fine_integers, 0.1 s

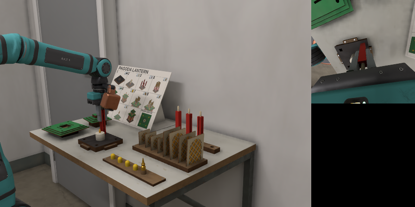R 492 168 93, 0 0 -100, 98 22 0, 18. Camera 22 -1142 502, 48 84 -25, 87 -50 -2
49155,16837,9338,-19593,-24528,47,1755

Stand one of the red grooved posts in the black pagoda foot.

49126,16787,9330,-19585,-24522,27,3255
